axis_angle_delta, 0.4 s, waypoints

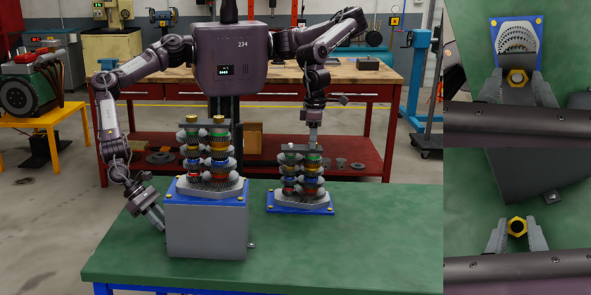R 567 -321 18, 39 59 -70, 84 -54 0, 26. L 513 177 224, 0 0 -100, 91 -42 0, 42. Base. Camera 1747 -346 719, -92 16 -36, 18 98 -2

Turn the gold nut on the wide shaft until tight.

right position: 0.0 0.0 0.0; rotation: -0.05 0.83 -0.56 0.3; gripper: 0.0
left position: 0.1 0.1 0.0; rotation: 0.00 0.00 1.00 33.9; gripper: 0.0
base: 0.0 0.1 0.0
